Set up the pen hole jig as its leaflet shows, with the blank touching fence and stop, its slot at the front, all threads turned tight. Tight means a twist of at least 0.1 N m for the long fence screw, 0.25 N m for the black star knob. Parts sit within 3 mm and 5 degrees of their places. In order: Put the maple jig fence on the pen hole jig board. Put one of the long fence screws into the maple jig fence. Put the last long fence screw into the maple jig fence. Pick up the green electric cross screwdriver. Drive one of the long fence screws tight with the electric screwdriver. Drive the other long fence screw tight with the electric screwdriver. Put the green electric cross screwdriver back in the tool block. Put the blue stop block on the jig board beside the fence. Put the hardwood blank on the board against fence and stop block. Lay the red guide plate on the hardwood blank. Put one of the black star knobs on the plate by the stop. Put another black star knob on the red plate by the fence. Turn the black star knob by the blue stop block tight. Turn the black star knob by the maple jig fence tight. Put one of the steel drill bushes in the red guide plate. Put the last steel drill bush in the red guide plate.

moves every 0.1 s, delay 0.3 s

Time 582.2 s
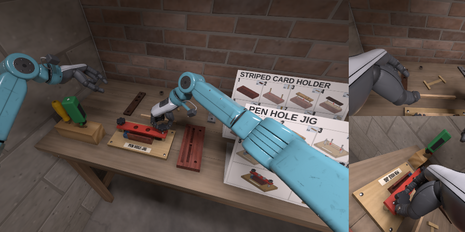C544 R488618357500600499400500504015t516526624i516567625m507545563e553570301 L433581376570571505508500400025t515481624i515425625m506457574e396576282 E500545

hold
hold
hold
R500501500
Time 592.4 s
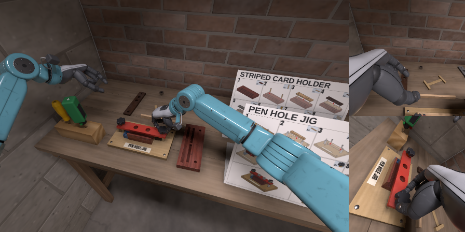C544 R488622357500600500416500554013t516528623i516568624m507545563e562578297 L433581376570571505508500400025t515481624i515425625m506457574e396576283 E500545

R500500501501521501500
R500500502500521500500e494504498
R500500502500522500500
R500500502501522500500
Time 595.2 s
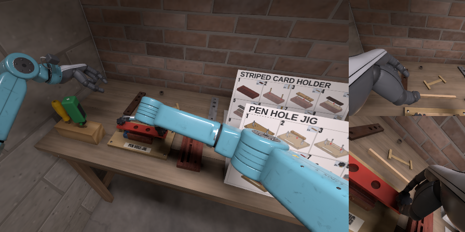C544 R488621356499600500531500595015t507527623i518569625m507545562e545573298 L433581376570571505508500400025t515481624i515425625m506457574e396576282 E500545

Rt503493500i499506500m500499503
Rt506491501i498507500m500499506
Rt506494501i498504500m500500507
Rt504498501i498500500m500500506
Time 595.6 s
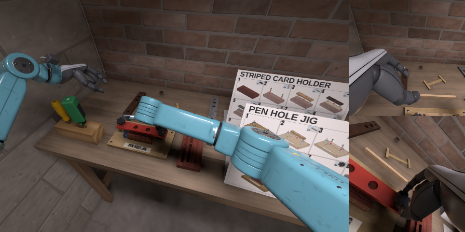C544 R488621357500600500534500594018t507525623i518572625m507545562e545572299 L433581376570571505508500400025t515481624i515425625m506457574e396576282 E500545

Rt503501501i499497501m500500506
Ri499497500
R500499500e502495503
Re502493504
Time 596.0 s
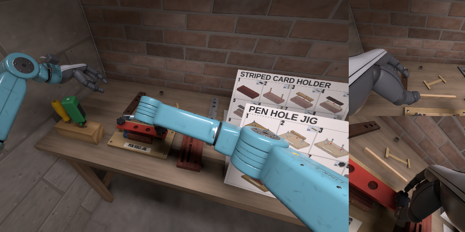C544 R488621357500600500534500594028t513518624i516577625m507544570e545572299 L433581376570571505508500400025t515481624i515425625m506457574e396576282 E500545

R500499500
Ri500501500e502494502
hold
hold
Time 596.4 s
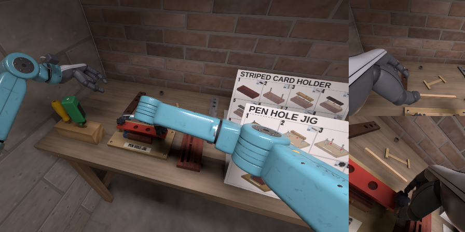C544 R488621357501600500534500594025t515519625i515574625m507544574e546571300 L433581376570571505508500400025t515481624i515425625m506457574e396576282 E500545

hold
hold
R500493500e503492504
R501484500e505484507
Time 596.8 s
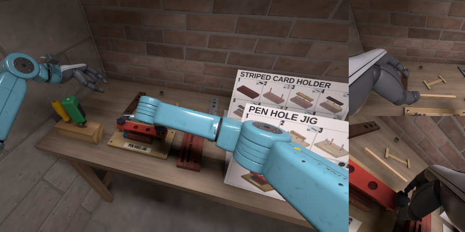C544 R488621357500600500534500594025t515519625i515575625m507544574e546569300 L433581376570571505508500400025t515481624i515425625m506457574e396576282 E500545

R505473500501501501500e511478510
R511465500501502503500e519480510
R527465501502505507500e536488508
R542468502503507510500
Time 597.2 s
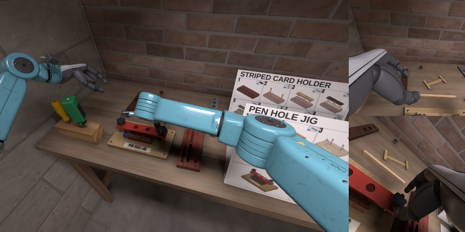C544 R489614357500600501534499594025t515519625i515575625m507544574e548564303 L433581376570571505508500400025t515481624i515425625m506457574e396576282 E500545

R551471502505509512500
R554473501506509513500
R554475501506510513500
R554475501507510512500e556498484
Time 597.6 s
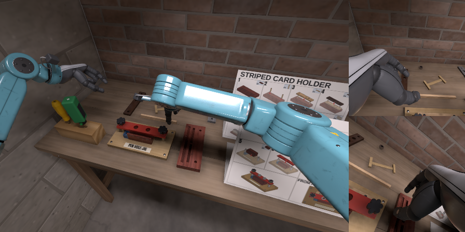C544 R501602357489599505541500591025t515519625i515575625m507544574e561561305 L433581376570571505508500400025t515481624i515425625m506457574e396576282 E500545

R554475501507510512500e553496481
R553474501507509512500e550496477
R553475501508509512500e547497473
R553474501509510511500e544495471
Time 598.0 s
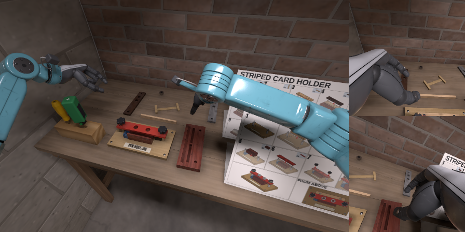C544 R526589358471594520555500583025t515519625i515575625m507544574e591561298 L433581376570571505508500400025t515481624i515425625m506457574e396576282 E500545

R553475500509510510500e541494469
R552475501509509510500e538493466
R552476501509509510500e534492465
R549477501509509510500e531490465
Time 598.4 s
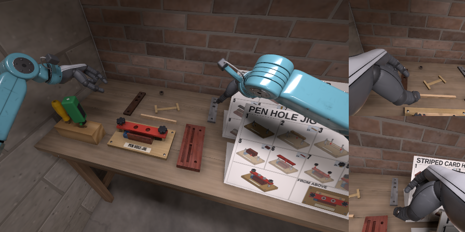C544 R545579359461586534565500576025t515519625i515575625m507544574e606560289 L433581376570571505508500400025t515481624i515425625m506457574e396576282 E500545

R539482500508507507500
R526487500506505505500
R513494500
hold
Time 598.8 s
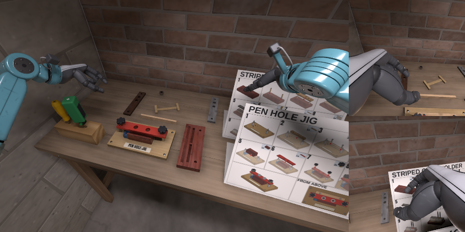C544 R567568360454573551575500566025t515519625i515575625m507544574e623555272 L433581376570571505508500400025t515481624i515425625m506457574e396576283 E500545

hold
hold
B501497500
B502487500
B504474500
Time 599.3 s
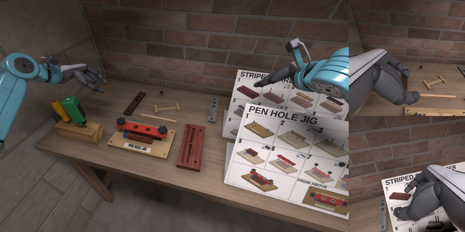C544 R571567360454571554576500565025t515519625i515575625m507544574e625555269 L433581376570571505508500400025t515481624i515425625m506457574e396576282 E500545

B506461499
B507451499
B508444499
B509441499
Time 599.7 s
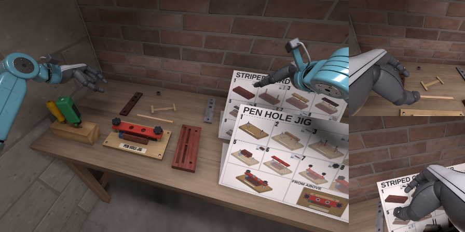C544 R571566360454571554576500565025t515519625i515575625m507544574e623555269 L433581376570571505508500400025t515481624i515425625m506457574e395576282 E500545

B509441499
B509445499
B508451499
R498499500 B506460499
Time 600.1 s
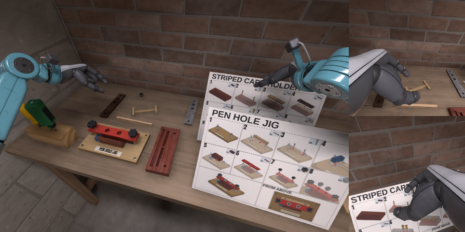C544 R571567360454571554576500565025t515519625i515575625m507544574e621555269 L433581376570571505508500400025t515481624i515425625m506457574e393576282 E500545

L498500500 B504472500
B502486500
hold
hold
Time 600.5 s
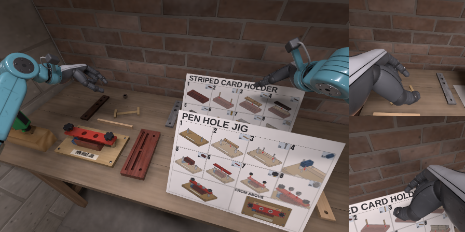C544 R570567360454570554576501565025t515519625i515575625m507544574e624554270 L433581376570571505508500400025t515481624i515425625m506457574e395576282 E500545

hold
hold
hold
hold
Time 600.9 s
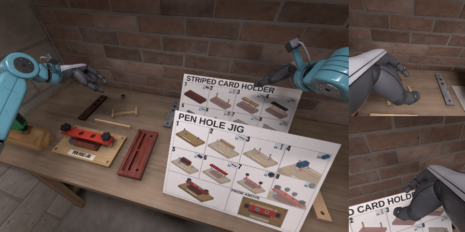C544 R571566360454571554576500565025t515519625i515575625m507544574e625555270 L433581376570571505508500400025t515481624i515425625m506457574e397576283 E500545

hold
Re498505501
Re495514502
Re492522503
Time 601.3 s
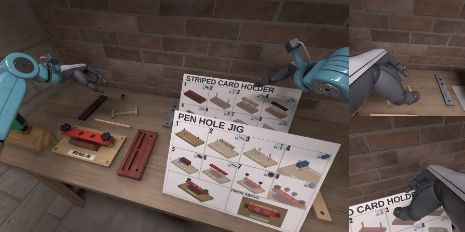C544 R571567360454571554576500565025t515519625i515575625m507544574e625555270 L433581376570571505508500400025t515481624i515425625m506457574e396576283 E500545

Re490524503
Re487526504
Re485528504
Re482529505
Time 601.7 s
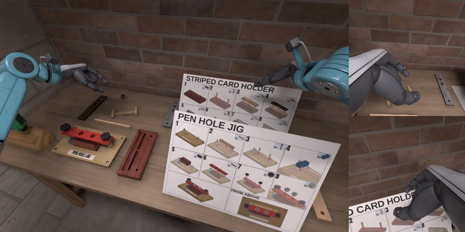C544 R571566360454571554576500565025t515519625i515575625m507544574e623559270 L433581376570571505508500400025t515481624i515425625m506457574e396576282 E500545

Re480528505
Rt500498500i500502500e479526505
R508500501t500495500i500505500e489516500
R519500503
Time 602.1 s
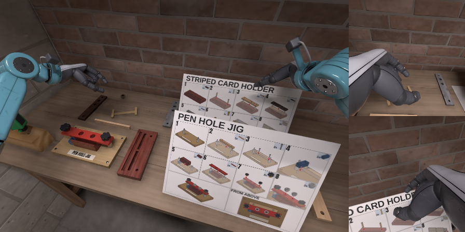C544 R571566360454571554576500565025t515519625i515575625m507544574e615574272 L433581376570571505508500400025t515481624i515425625m506457574e396576282 E500545

R535500505
R548500506
R555500507500501500500
R557500507
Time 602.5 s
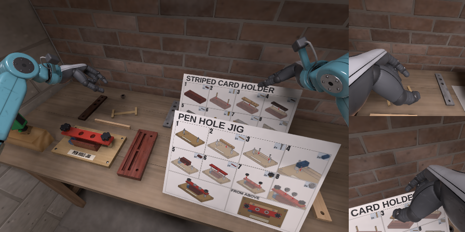C544 R576567361454571554576500565032t515515625i515579625m507544574e613578272 L433581376570571505508500400025t515481624i515425625m506457574e396576282 E500545

R557501508
R557502507
R556506506
R555512505
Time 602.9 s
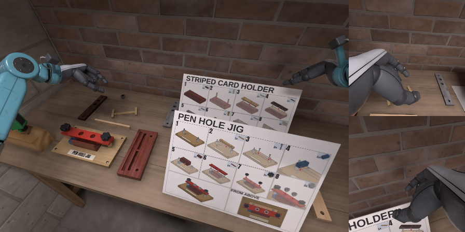C544 R599567364454571554576501564032t515514625i515580625m507544574e620574264 L433581376570571505508500400025t515481624i515425625m506457574e396576283 E500545

R549524503500502500500
R540536500
R522547495501502499500e500513482
R506553492501502499500e498518479
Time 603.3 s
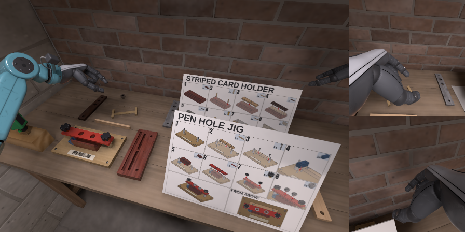C544 R622570366454571554577501564032t515514625i515580625m507544574e624571259 L433581376570571505508500400025t515481624i515425625m506457574e396576283 E500545

R495554488e494522478
R490554484500502500500e491524477
R489550478500502500500
R491547473500502500500
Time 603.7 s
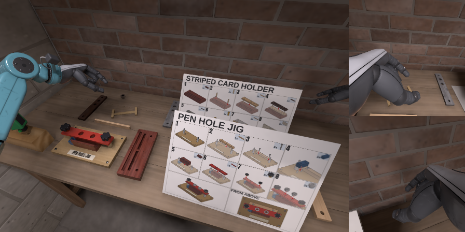C544 R630590364456570555578500562032t515514625i515580625m507544574e624575253 L433581376570571505508500400025t515481624i515425625m506457574e396576283 E500545

R495542467500503500500
R498537462500504500500
R500531458499504500500
R502525458499503500500
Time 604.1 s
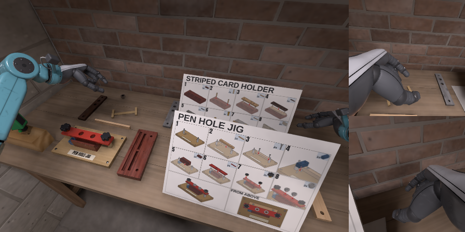C544 R626611354457570557580500560032t515514625i515580625m507544574e620585241 L433581376570571505508500400025t515481624i515425625m506457574e396576283 E500545

R503517465500503500500
R503511476
R502506488500501500500
R501502496
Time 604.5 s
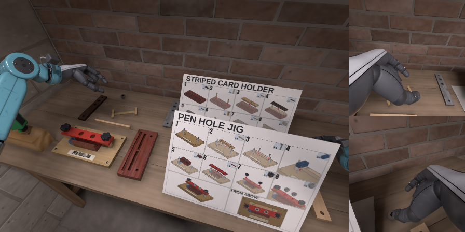C544 R627623337461571559583500556033t515514625i515580625m507544574e616590224 L433581376570571505508500400025t515481624i515425625m506457574e396576283 E500545

hold
hold
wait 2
R499500500
hold
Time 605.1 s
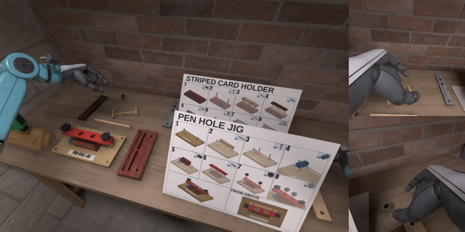C544 R628625332462571560584500555032t515514625i515580625m507544574e614591218 L433581376570571505508500400025t515481624i515425625m506457574e396576283 E500545

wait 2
R498504504t500504500i500496500
R496508508t500506499
R493514513t500503500i500498500
R490518517t500502500i500498500
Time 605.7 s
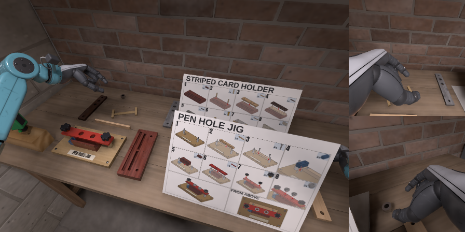C544 R627625332462571559584500555032t515514625i515580625m507544574e613591218 L433581376570571505508500400025t515481624i515425625m506457574e396576283 E500545

R489520519t501505500i501495500m500500498
R490519518t500499500i500499500m499500501
R491517514t500498500
R492514511t500502500i500498500
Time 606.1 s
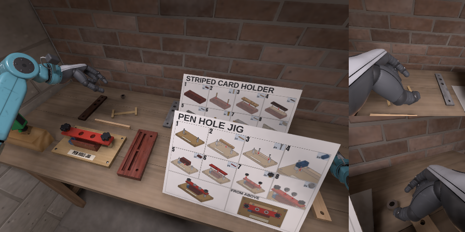C544 R624632338461571559584500555026t515519624i515576625m507544574e611595223 L433581376570571505508500400025t515481624i515425625m506457574e396576283 E500545

R494509508t500504500i500496500
R497505505t500505500
R499502502t500504500i500496500
Rt500504500i500496500
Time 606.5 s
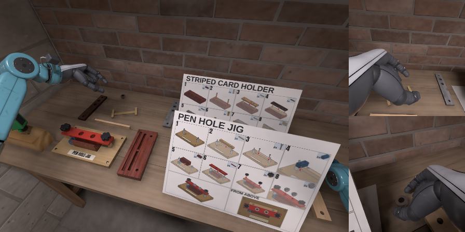C544 R620639344462571559584500555022t515521624i515573625m506544574e605600231 L433581376570571505508500400025t515481624i515425625m506457574e396576283 E500545

Rt500504500i500496500
Rt500504500i500496500
Rt500504500i500496500
Rt500504500i500496500
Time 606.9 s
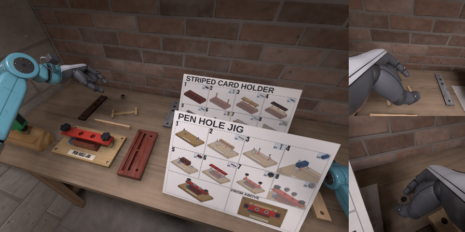C544 R620639345462571559584500555015t515526624i516569625m506544574e605600231 L433581376570571505508500400025t515481624i515425625m506457574e396576283 E500545

Rt500499500i500495500
Rt500503499i500497499m500500499
Rt500505498i500496498m501500497
Ri500497499
Rt500507499i500495499m500500497
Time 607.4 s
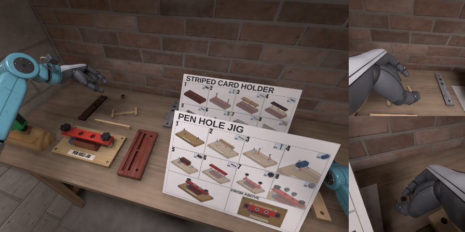C544 R620639345462571560584500555012t515527625i516565626m506544574e605600231 L433581376570571505508500400025t515481624i515425625m506457574e396576283 E500545

Rm500500497
Rm500500497
Rm500500497
hold
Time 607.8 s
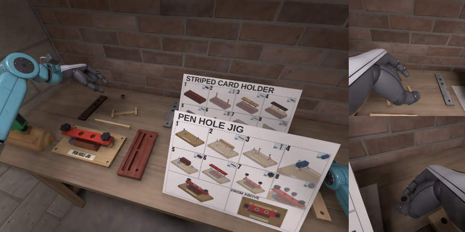C544 R620639345462571559584500555010t515529624i515565625m506544571e605600231 L433581376570571505508500400025t515481624i515425625m506457574e396576283 E500545

R500497500 L502502497500498500500
R500492500m500500498 L505505493500496500500
R501481499500499500500 L510510485500491500500
R503468497500498500500e519485494 L516516477500486500500
R507459493500495500500e529474490 L521521470500483500500
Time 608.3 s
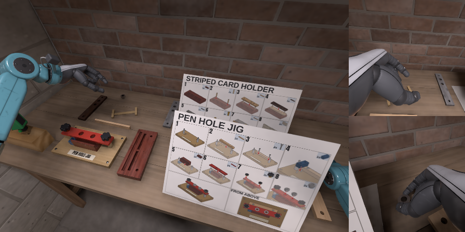C544 R620638345462571559584500555010t515529624i515565625m507544568e605600231 L433582375570571507510500400025t515481624i515425625m506457574e396577281 E500545

R511453488500491500500e537463487 L523522468500482500500
R513451485500488500500e539454485 L524521469500482499500
R513451484500487501500e535450485 L524521469500482499500
R511451482500487501500e527454484 L523522469500482500500
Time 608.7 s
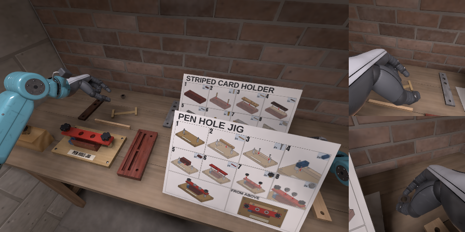C544 R621627343460571558582499557010t515529624i515565625m507544566e612594229 L439588368567571519527500404025t515481624i515425625m506457574e393585271 E500545

R506451478500488500500e516466482 L523522469500482500500
R500453474500488500500e506481480 L523522470500481500500
R496455470500489500500 L523522470499481500500
R492459467500489500500 L523523470499481500500
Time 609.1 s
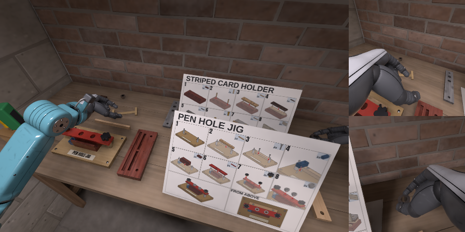C544 R626606336450571550571500571010t515529624i515566625m507544566e626575222 L448597355560571536551500414025t515481624i515425625m506457574e398596260 E500545

R490461465500490500500 L524522470500481500500
R488463463500490501500 L524522470500481500500
R486465462500490501500 L524522471499482501500e538513479
R484466462499491500500 L520519475499485501500e524506489
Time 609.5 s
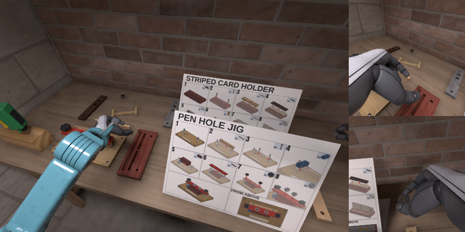C544 R624587324443571542559499581010t515529624i515566625m507544566e627571213 L457606343549570552573500431025t515481624i515425625m506457574e413608250 E500545

R483467462499492500500 L515514482500489500500e513503496
R482468462500492501500 L508508490500493500500e509502498
R482468462500491501500 L504504496e506501499
R485472467500492501500 L501501499e502500500
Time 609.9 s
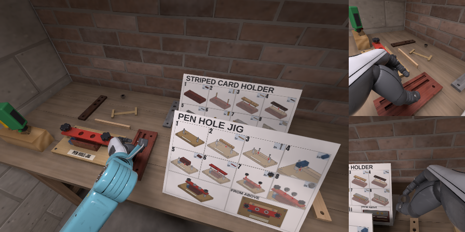C544 R618572308438571534547499588010t515529624i515566625m507544566e623572207 L466614331534571562588500452025t515481624i515425625m506457574e427613241 E500545

R490480476499495501500 Le500499501
R495489486499497501500
R498496494
hold
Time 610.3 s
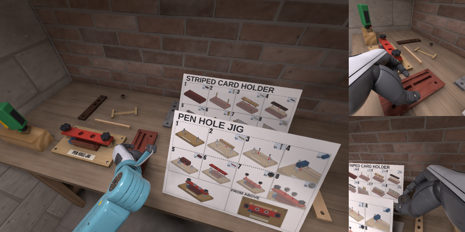C544 R610558291434571526536499593010t515529624i515566625m507544566e621572202 L468616328530570564591500458025t515481624i515425625m506457574e430614240 E500545

hold
B500501501
B502508506
L500500500 B506519516
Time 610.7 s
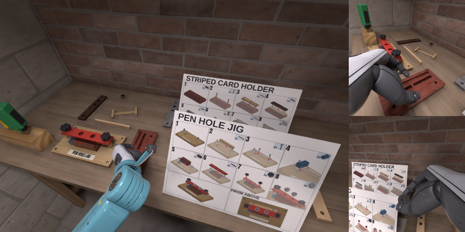C544 R609556289433571524534500594010t515529624i515566625m507544566e621572202 L468616328530570564591500458025t515481624i515425625m506457574e430614240 E500545

B511532528
B514543538
B516552545
B517556548
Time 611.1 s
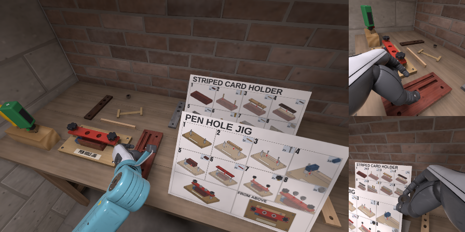C544 R609557289433570524534500594010t515529624i515566625m507544566e622572201 L468616329530571564591500458025t515481624i515425625m506457574e431614241 E500545

B517557549
B517554547
B515548543
B512539535
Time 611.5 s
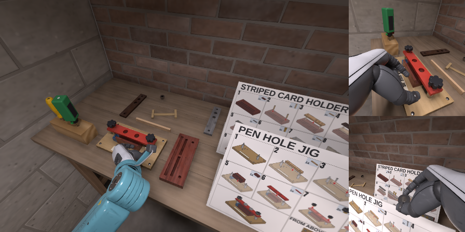C544 R609556289433571524534500594010t515529624i515566625m507544566e624572199 L468616328530571564591500457025t515481624i515425625m506457574e433614241 E500545

B508527525
B505514513
B503506506
B508510510
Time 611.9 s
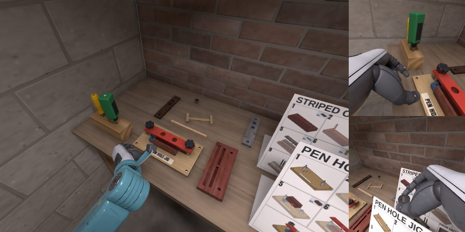C544 R609556289433571524534500594010t515529624i515566625m507544566e624572200 L469616328531570564590500457025t515481624i515425625m506457574e432614240 E500545

B516521522
B523533533
R495499504500500499500 B529542542
B533548547
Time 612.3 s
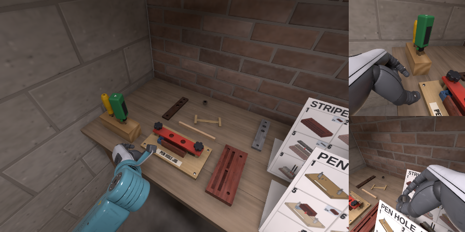C544 R609557289433570524534500594010t515529624i515566625m507544566e621572201 L468616329530570564590501457025t515481624i515425625m506457574e429614241 E500545

B534550549
R499499500 B533548548
B530544545
B526538538
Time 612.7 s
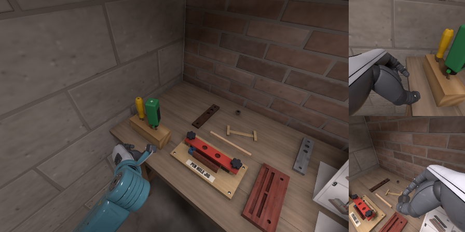C544 R609556289433571524534500594010t515529624i515566625m507544566e621572202 L468616328530571564591500457025t515481624i515425625m506457574e429614240 E500545

B520528529
B512517518
hold
hold
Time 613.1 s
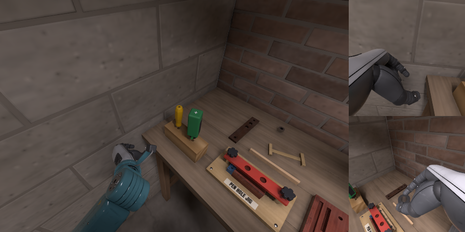C544 R609556289434571524534500594010t515529624i515566625m507544566e622572202 L469616328531571564590500457025t515481624i515425625m506457574e430614240 E500545

hold
hold
hold
hold
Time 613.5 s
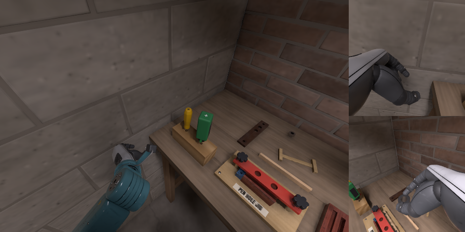C544 R609556289434571524534500594010t515529624i515566625m507544566e621572203 L468616329530570564590500457025t515481624i515425625m506457574e429614241 E500545

hold
R496506502
R491514506
R485525509
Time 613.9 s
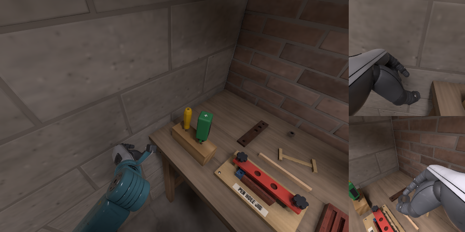C544 R609556289434571524534500594010t515529624i515566625m507544566e621572202 L468616329530571564590500457025t515481624i515425625m506457574e430614240 E500545

R481533512
R478538513
R478538514
R478538514
